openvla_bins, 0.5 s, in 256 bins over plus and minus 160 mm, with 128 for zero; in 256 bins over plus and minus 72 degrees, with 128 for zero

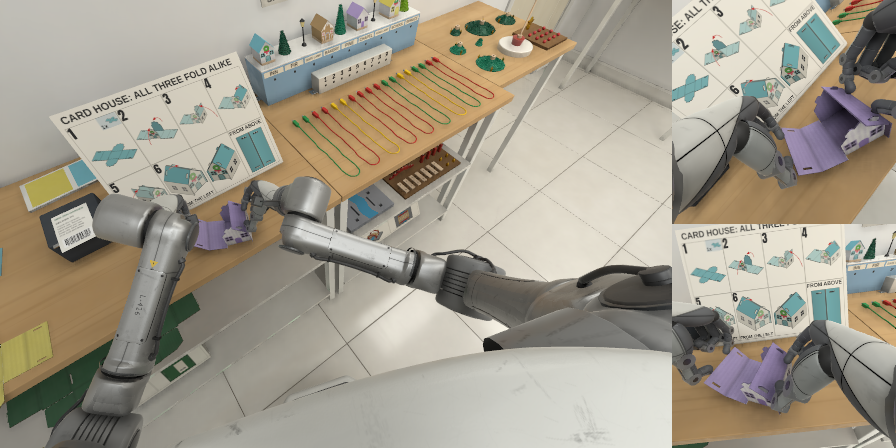R -222 -18 745, -62 58 53, -29 -80 53, 17, tips 16 27 122, 17 74 123, 7 47 80, -11 44 71. L -347 16 727, 3 55 84, 29 80 -53, 17, tips 16 -27 122, 17 -75 124, 7 -47 81, -11 -44 72. Base. Head -17 56. Camera 1460, 0 -56 -83

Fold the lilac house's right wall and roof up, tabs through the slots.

128 128 128 128 128 128 42 128 128 128 128 128 128 128 128 128 128 128 128 163 106 114 128 129 127 43 128 128 128 128 128 128 128 128 128 128 128 128 128 128 128 128 128
